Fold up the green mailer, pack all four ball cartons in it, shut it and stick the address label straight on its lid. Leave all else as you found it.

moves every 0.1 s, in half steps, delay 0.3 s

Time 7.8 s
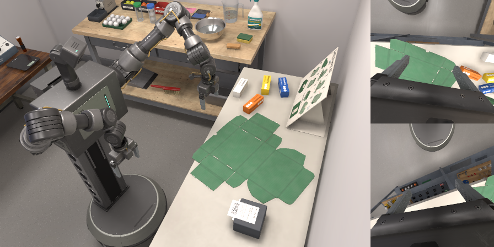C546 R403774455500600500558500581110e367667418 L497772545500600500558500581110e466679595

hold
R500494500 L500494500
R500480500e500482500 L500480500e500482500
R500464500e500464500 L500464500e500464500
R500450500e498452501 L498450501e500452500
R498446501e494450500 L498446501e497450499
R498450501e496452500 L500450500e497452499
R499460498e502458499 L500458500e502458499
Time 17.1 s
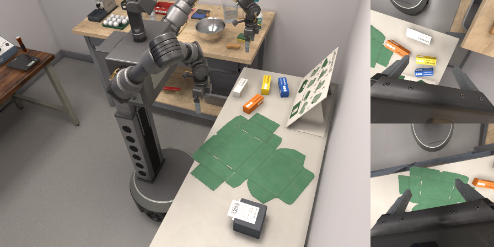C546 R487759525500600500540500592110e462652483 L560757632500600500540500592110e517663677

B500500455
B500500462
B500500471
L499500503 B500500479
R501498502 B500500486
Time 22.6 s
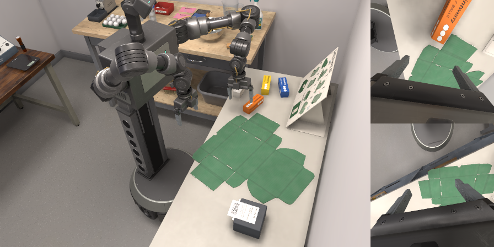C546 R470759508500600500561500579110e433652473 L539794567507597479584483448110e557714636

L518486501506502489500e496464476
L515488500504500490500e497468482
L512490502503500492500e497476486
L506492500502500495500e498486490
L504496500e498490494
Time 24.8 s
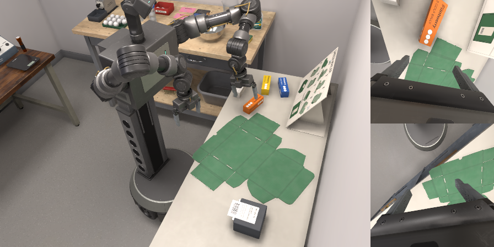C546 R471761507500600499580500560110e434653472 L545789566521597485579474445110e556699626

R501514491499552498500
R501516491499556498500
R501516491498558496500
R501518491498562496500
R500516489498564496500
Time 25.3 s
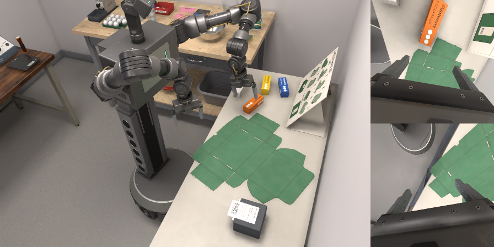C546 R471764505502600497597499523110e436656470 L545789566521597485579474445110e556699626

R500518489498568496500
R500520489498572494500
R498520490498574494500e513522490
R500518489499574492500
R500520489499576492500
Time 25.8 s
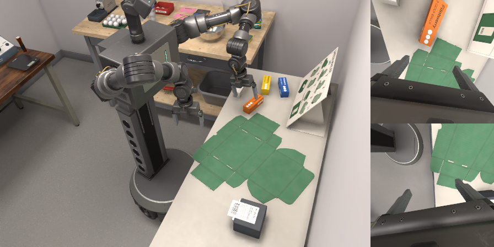C546 R471769503503600495594496467110e438660468 L545789566521597485579474445110e556699626

R500520489499578492500
R498522490501578491500
R498522490501580491500
R497522488500582489500
R497520488500580489500e511526489
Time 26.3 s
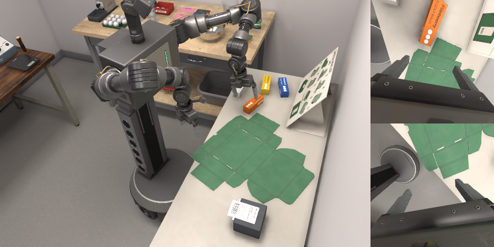C546 R471774500505600491553490416110e441665466 L545789566521597485579474445110e556699626

R498520490502582488500
R498520490502582488500
R496520491502580488500
R496520491501578487500
R496520491501580487500e510526492
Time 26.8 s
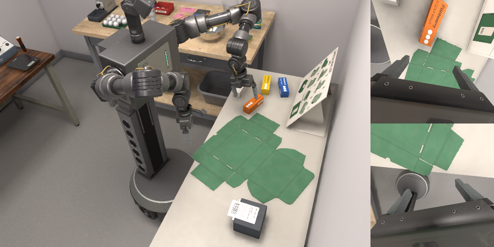C546 R470779497507599488483490402110e444671464 L545789566521597485579474445110e556699626

R496520491503578486500
R497520493503576486500
R497518493503574486500
R497518493503572486500
R497516493503570486500e507524491
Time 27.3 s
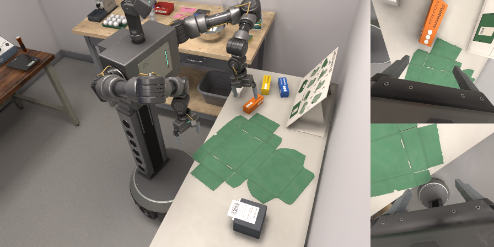C546 R470785495509598485423497436110e446677462 L545789566521597485579474445110e556699626

R497516493505568485500
R498516494505566485500
R495516493505564487500
R496514495504560488500
R497512497504556488500
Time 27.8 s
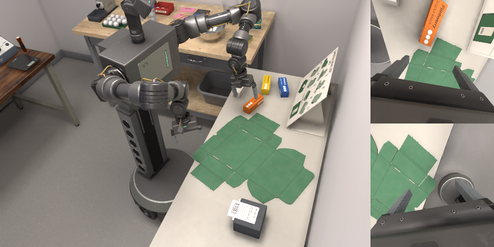C546 R469789493511598482401510493110e448682460 L545789566521597485579474445110e556699626

R497512497504552488500e505520496
R497512497504548488500e503520490
R498512496504544490500e503522492
R498510496504542490500
R497508497504538490500
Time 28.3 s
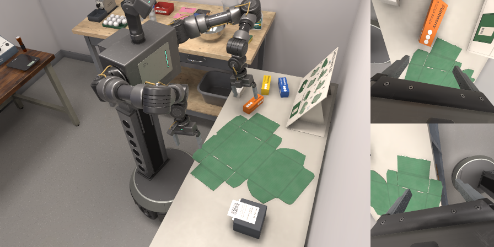C546 R468793492512597480411520542110e449687460 L545789566521597485579474445110e556699626

R497508497503534490500
R497506499503530492500
R497506499502526495500
R499504498502522495500
R500504500502516495500
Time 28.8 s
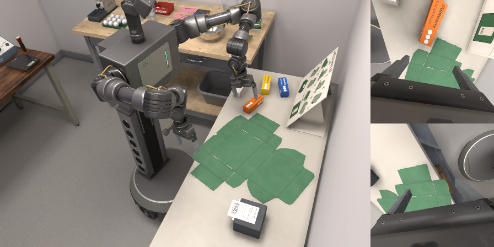C546 R468795491514597479433525570110e450690459 L545789566521597485579474445110e556699626

R500502500503512497500
R498502501501508497500
hold
R500500500500502500500
R500500500
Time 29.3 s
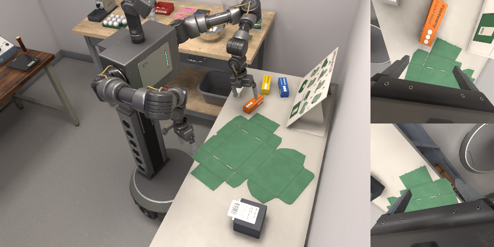C546 R467796491514597479446526580110e450692459 L545789566521597485579474445110e556699626

hold
hold
R540506514506496500480 L498498501500500500460
R582512527513492499500 L498498501500500500460
R604516533514490498500 L500500500500500500460
R604518533514488498500 L502506499500500500460
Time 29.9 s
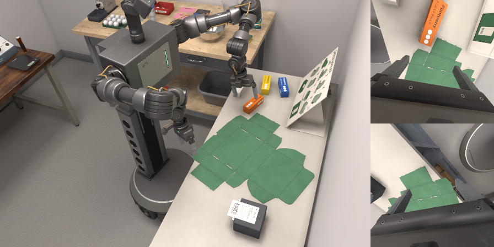C546 R467796491514597478447526581110e451692459 L545789566521597485579474445110e556699626

R604516533516488498500 L504522498500500500460
R604514533516490498500 L504540498500500500460
R605516535516490498500 L506552498500500500460
R605516535516490498500e531528533 L506554498500500500463
R602516534516490498500e534526540 L506554498
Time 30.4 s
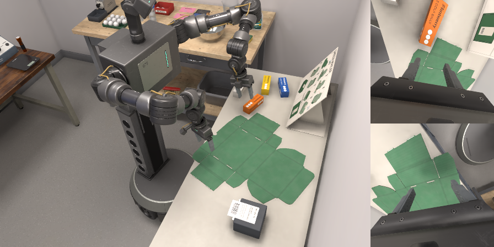C546 R491800498516598491441517579090e454699460 L545790566521597485579474445051e557700625

R602516534516490498500 L506554498
R601520534516488498500 L506554498
R600526532514490498500 L506554498
R580550526512492497500 L506552498
R555572518507494497500 L506552498
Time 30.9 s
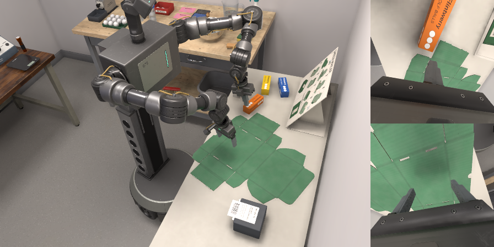C546 R517804506517598507434506575090e462707469 L547804565521597485580474445000e558710624

R527572508 L503554497
R510556503 L503550497
R500540500 L502536499
R497530499 L500522500499498498500
R498520501 L500514500e498504490
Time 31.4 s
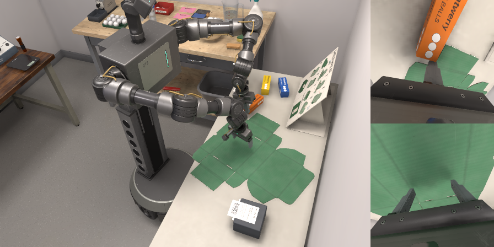C546 R535817512517597517429500571090e470722483 L548818565521597485580474445000e558721623

R500518500 L500512500500500500500e500502496
hold
R500518500500500500500
hold
hold
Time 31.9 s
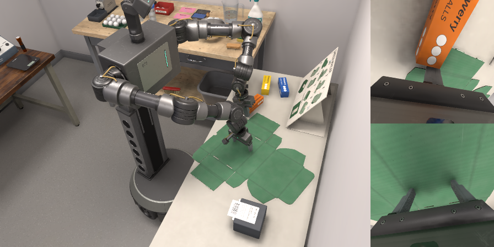C546 R535822512517597517430500571090e470726484 L549823565522596485580473446000e558724622

R500520500 L490508491
L481502486
L479496485
L491486489
L494470490
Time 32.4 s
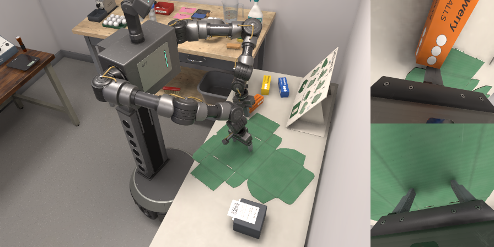C546 R535822512518597517430500571090e470726484 L549823564523596485580473446000e558724621

L490458487499500503500
L483450479
L480452478
L498476494494500507500
L519510514489502511500
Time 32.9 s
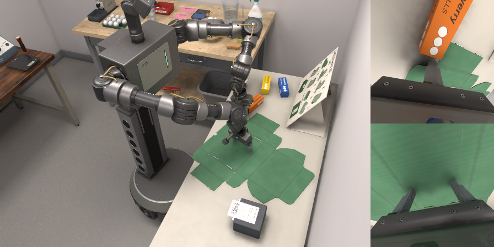C546 R535822512517597517429500571090e470726484 L546818563522596486580474446000e558721618

L529550523483506518500e498538600
L522568517480510519500
L508552499482514514500
L494516481485514511500
L486482471488514507500
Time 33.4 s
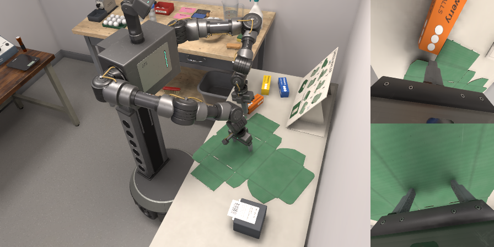C546 R535822512518597517429500571090e470726484 L546816563516597480580476446000e558720627

L482464473490512506500
L468450465493512503500
L453450454497512499500
L435460436501510497500e507472417
L425476423
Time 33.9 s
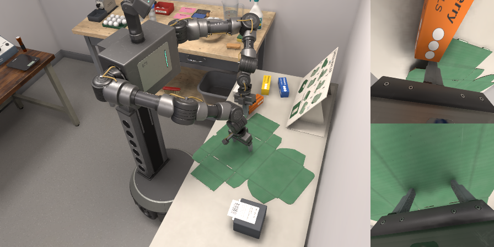C546 R535822512517597517429500571090e470726484 L545818561504594467576476440000e557724637

L427504422499502503500
L434530428494500507500
L453552450
L473560470
L490546487
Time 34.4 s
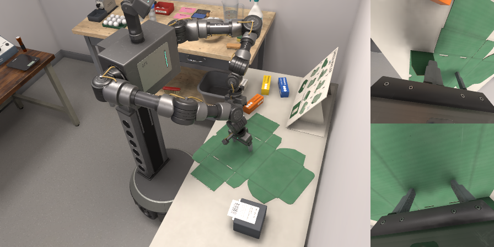C546 R535822512517597517429500571090e470726484 L529810546503594466572474436000e558720618

L498518496
L504468500e505470502
L509430505e509434505
Re499512503 L519404516508492494500e504406488
L535406527519486488500
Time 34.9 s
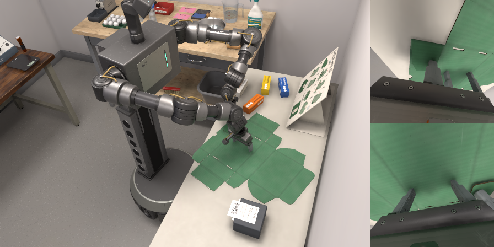C546 R535822512517597517429500571090e470726484 L522820539501593464573475436000e556730609

L567436520519482488500
L597470510515482489500
L614492505512482493500
L617500500510486494500
L609512487508490494500e499496498
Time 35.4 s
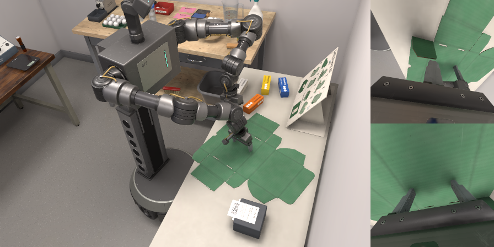C546 R535822512517597517429500571090e470726484 L529801543509596472576475440000e556711607

L603526473507494495500e496508476
L599536462505498496500
L597540456504500494500
L597542456
L594544455502500495500
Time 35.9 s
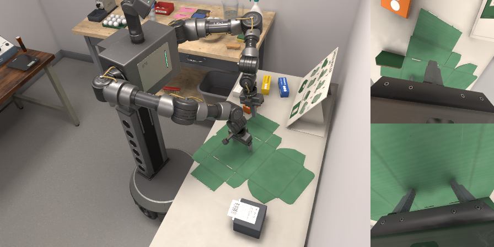C546 R535822512517597517429500571090e470726484 L556802541517597482581476447000e556709607

L588550457503500497500
L579556461503500497500
L552556474
L523552488e487532473
L505542496
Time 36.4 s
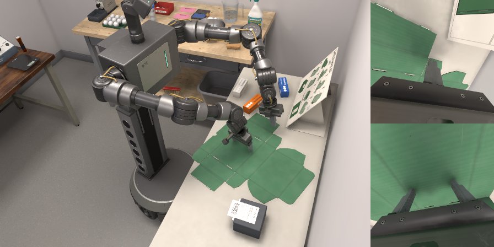C546 R535822512517597517429500571090e470726484 L579812530520597485580475446000e553718594

L500528496499500498500
L494516490
L486508482
hold
L496504491
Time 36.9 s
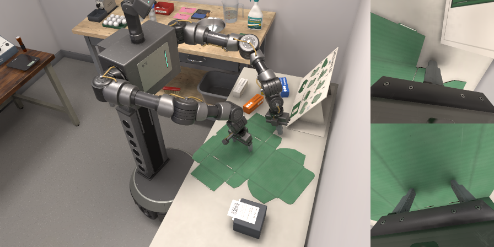C546 R535822512517597517429500571090e470726484 L586822527521597485580474446000e550726586

L497504493
hold
R501520502 L497504493
L496500491
L496492491
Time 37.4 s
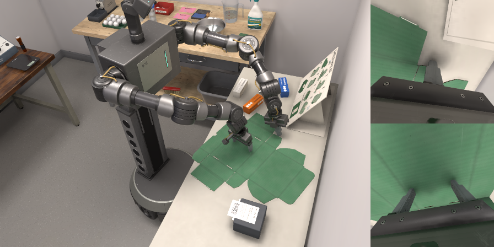C546 R535822512517597517429500571090e470726484 L584823526522596486580474446000e549726585

L494480490
L490466487
L485456480
L479448474
L487464484497500503500
L509494505492502508500
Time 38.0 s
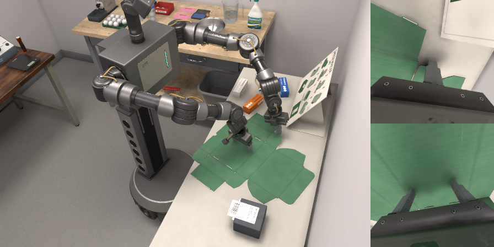C546 R535822512517597517429500571090e470726484 L584818525522596486580474446000e550724585

L526534522488504513500
R501520502 L529564523482508518500
L514566507480512519500
L499540487482516514500
L489500474486514508500
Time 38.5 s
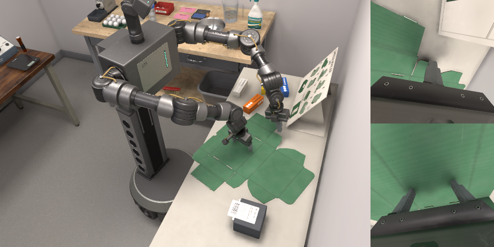C546 R535822512518597517429500571090e470726484 L584815525516597480580476446000e552721589

L483472475490512506500
L475456471493512505500e502466506
L460452460496514502500e500460494
L443456446501512497500e495466476
R501520502 L427468428503506497500e485472454
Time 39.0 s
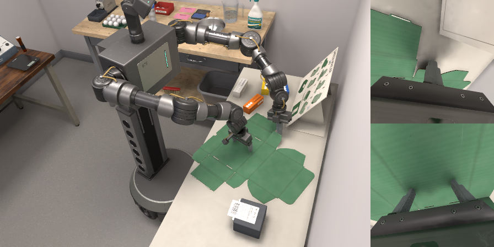C546 R535822512517597517429500571090e470726484 L583818523504594467576476440000e553727595

L424490421500502500500e480492446
R501520502 L429516423496500506500
L441546440494500507500
L464562459
L485554480
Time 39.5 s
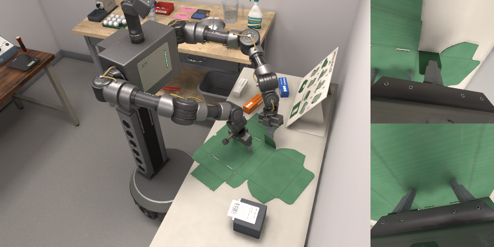C546 R535822512517597517429500571090e470726484 L567810508503594466572474436000e551720587

L494534492
L502496499
L505450502
L515414511506496498500
L526400522514488492500
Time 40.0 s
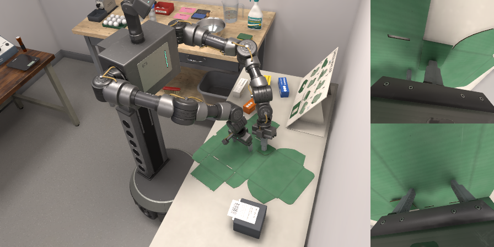C546 R535822512517597517429500571090e470726484 L560820501501593464573475436000e547729580

L534418546519482488500e506422510
L540452581519480488500e516440539
Re502504506 L542488608515480489500
L542508617512484493500
L538520614508490494500
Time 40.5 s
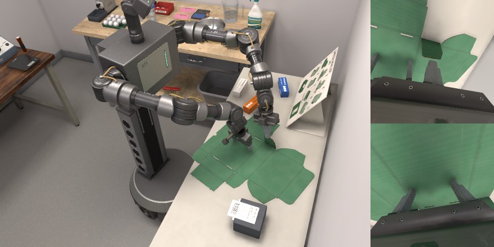C546 R535822512517597517429500571090e470726484 L564801508510596473577475441000e549715582

L533536607507494495500
L530546604507498495500
L528548605506500498500
L528550605506500498500
L527558602505500496500e509522574
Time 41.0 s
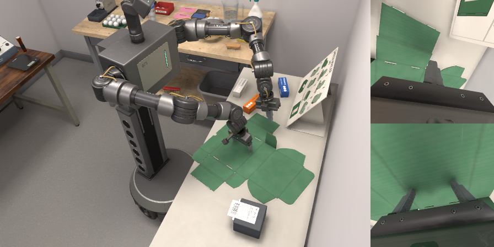C546 R535822512517597517429500571090e470725484 L573804536519597482581474447000e555711602

L522560575
L513558538
L506548510
L503534501
L497520493
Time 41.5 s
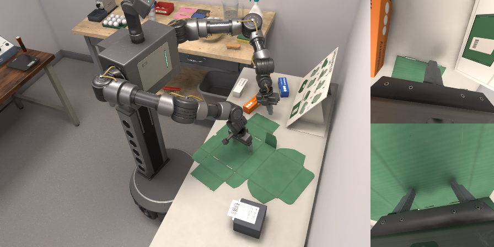C546 R535822512517597517429500571090e470725484 L579817559522596485580474446000e558717620

L489510485
L487504484
L493504488
hold
hold
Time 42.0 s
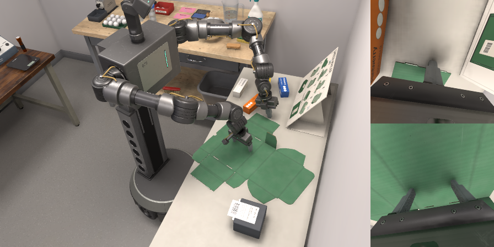C546 R535822512517597517429500571090e470725484 L578823558522596485580474446000e558722620

L497496493
R501520502 L495488489
L492476486
L489466485
L485458478
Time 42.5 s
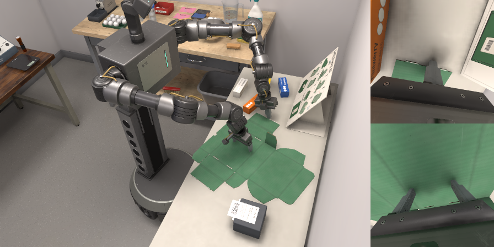C546 R535822512517597517429500571090e470725484 L577822558522596486580474446000e558722619

L479454474e502468488
L471456466
L470462465
L482478477496502506500
L502494495493502509500
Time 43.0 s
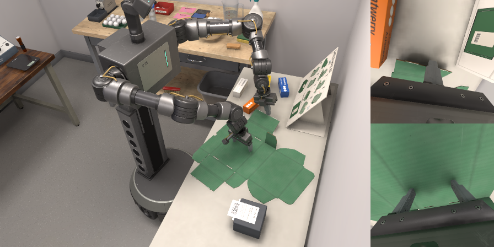C546 R535822512517597517429500571090e470725484 L575812555523596486580473446000e558716618

L527516524491500510500
R501520502 L541538537487500512500
L537568532486506512500
L524582516486512512500
L505560496486514512500
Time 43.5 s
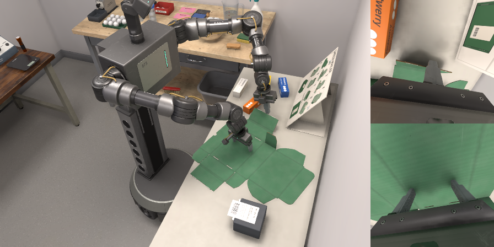C546 R535822512517597517429500571090e470725484 L574810555518597482581475447000e558714620

L494524481487514510500e497514510
L488488475488512507500
L484470476490512508500
L472470468496514517500
L457484459502516525500
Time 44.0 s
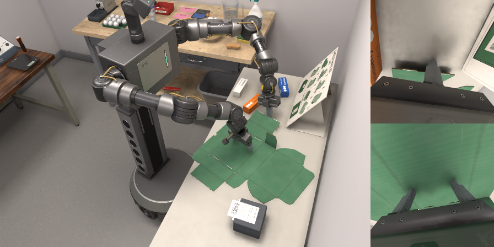C546 R535822512517597517429500571090e470725484 L577822556506595469578477441000e558724628

L453504454509516527500
L464520459515514522500
L474532468525510509500
L485534480533504495500
L491528489534502482500
